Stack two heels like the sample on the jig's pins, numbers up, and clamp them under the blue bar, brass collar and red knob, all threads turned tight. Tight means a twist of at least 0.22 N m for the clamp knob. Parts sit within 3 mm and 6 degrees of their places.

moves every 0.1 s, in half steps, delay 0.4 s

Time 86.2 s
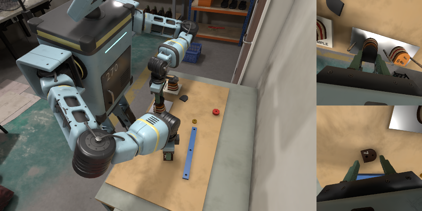C547 R504701359500600501503499600059e454611311 L496685430501600500467501406040e536624496

hold
hold
hold
hold
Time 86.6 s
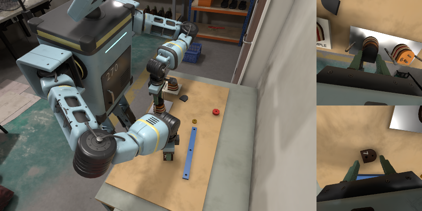C547 R504702360500600500502500600059e454612311 L494688431501600500462501407040e535625495

L501502497500498500500
L499506494499496503500
L500508496
L499508498
L500508500
L500506500
hold
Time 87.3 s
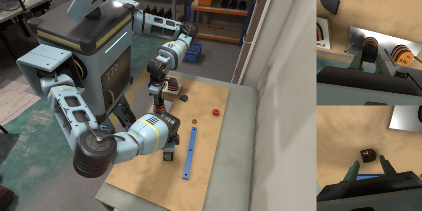C547 R504701360500600500502500600059e454612311 L495689430500600500463500407040e535626495

hold
hold
L500502500
L500498500
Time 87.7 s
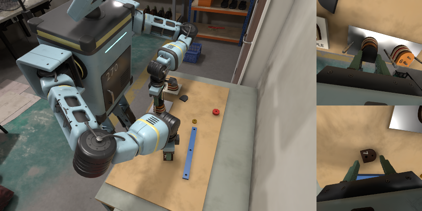C547 R504701360500600500502500600059e454612311 L494690430500600500464500407040e535627495

L501498502501500497500
L501498502501502497500
L498504501502502499500
L498506501
L500508500
L500506500
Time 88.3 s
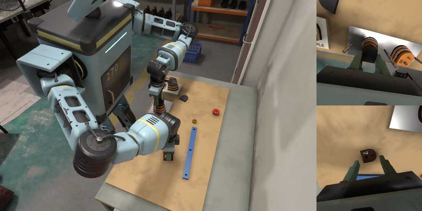C547 R504701360500600500502500600059e455612311 L495690430501600500464501407040e535627495

hold
hold
R500506500
R497514499
R497524499
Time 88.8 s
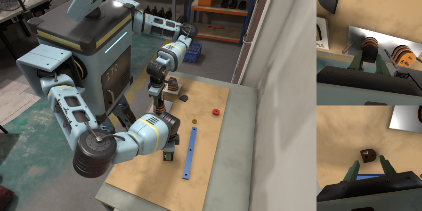C547 R504701360500600500502500600059e454612311 L494691430501600501463501407040e535627494

R498532501498500501500
R498532501
R500526500500500500500
R500516500
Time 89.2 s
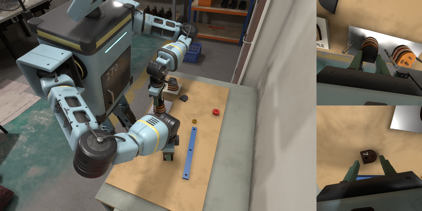C547 R503703360500600500502500600059e455613311 L494691430501600501463501407040e535627494

R500506500500500500480 L500506500500500500512
hold
hold
hold
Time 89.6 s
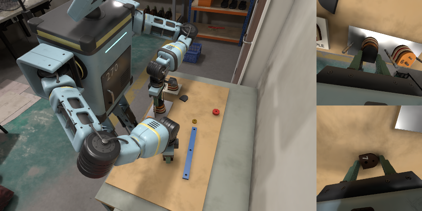C547 R503710360500600500502500600059e456616312 L494691430501600501463501407040e535627494

R502498499 L502496499
R500490500 L500488500
R499478503500502500500e501482497 L503478501500498500500
R496452509500510500500e499470494 L516464500500488500500
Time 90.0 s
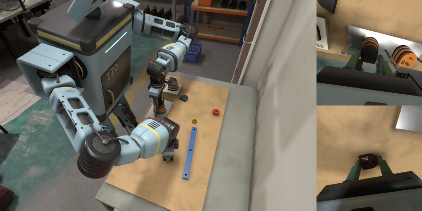C547 R503710360500600500502500600048e456617312 L494692430501600501463501407052e535628494

R490426519500524500500e494462490 L536452503500474500500
R480410539500550500500e496460493 L567464508500452500500
R470410556501574502500e502466499 L592484517500432500500
R467422567501588502500e502506503 L601502533500420500500
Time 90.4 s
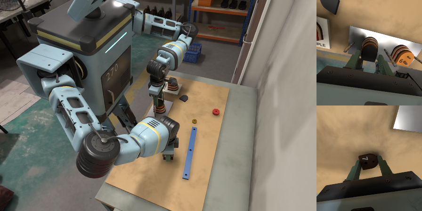C547 R503707360500600500504500600048e456615312 L495688430501600501465501407052e535626494

R465442568501592502500e501554506 L596514549500416500500
R464466566500592500500e508570514 L583534561500416500500
R465488564500590500500e522554522 L571552570500420500500
R466498565500590500500 L557560569499432498500
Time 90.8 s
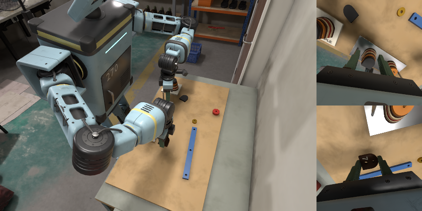C547 R498688369500600500544500590048e455607311 L511682433500600501504501400052e536622503

R467502567500590500500 L539564561499448498500
R467500567500590500500 L525556544499466498500
R466504565501588502500 L510538522500484500500
R470510553500574500500 L503520505
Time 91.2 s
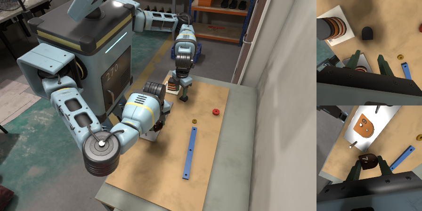C547 R491681383500600500590500543048e457618313 L528690447500600501561501420052e532624521

R481526536500548500500 L499508498500500500500
R491536517502524499500
R497534506502510499500
R498522501
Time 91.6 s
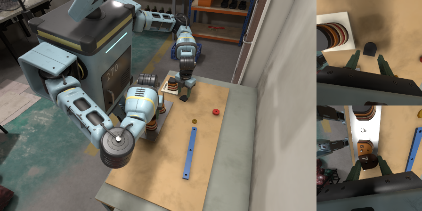C547 R485681396499600500599501487048e465625322 L532700455500600500576500435052e528628529

R500512500
hold
hold
hold
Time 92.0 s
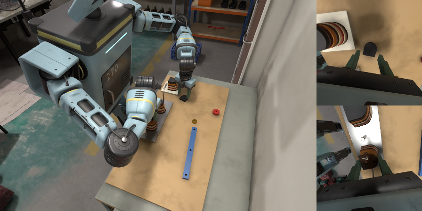C547 R482687401500600500593500463048e466631326 L532701454500600500576500435052e528628529

hold
R500500500500502500500
R501504502
R501506502499502503500
R501508502
R501508502500500500500
R500508500
